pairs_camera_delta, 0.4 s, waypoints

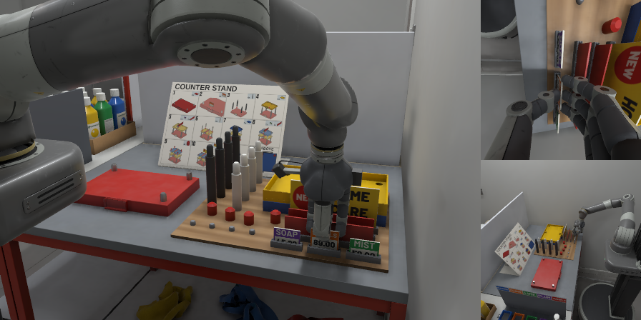R 174 142 869, 8 85 52, 31 -52 80, 0, tips 0 -12 175, 30 9 178, 0 9 178, -30 9 178. Base. Camera 491, -1 -94 -33

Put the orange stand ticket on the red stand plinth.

position x=-30 y=-55 z=+7 rotation rx=+0.0 ry=-0.1 rz=+0.0 thumb thumb_x=+0 thumb_y=+13 thumb_z=-6 index index_x=+0 index_y=-8 index_z=-3 middle middle_x=+0 middle_y=-8 middle_z=-3 ring ring_x=+0 ring_y=-6 ring_z=-3 | base forward=+0 left=+0 turn_left=+0.0
